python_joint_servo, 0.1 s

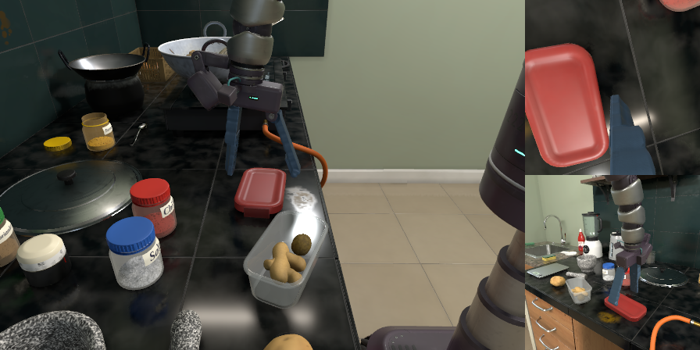R joints 3 23 3 18 3 10 85, 663 -53 882, 15 4 -99, 98 -11 15, 116. Torso joints 343. Camera 595 580 1236, 1 -86 -51, -100 -1 0
arm.servo_j([0.055, 0.398, 0.054, 0.317, 0.052, 0.176, 1.475])
arm.gripper.move(0.116)
torso.move(0.343)

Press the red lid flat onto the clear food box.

arm.servo_j([0.049, 0.411, 0.058, 0.315, 0.058, 0.167, 1.467])
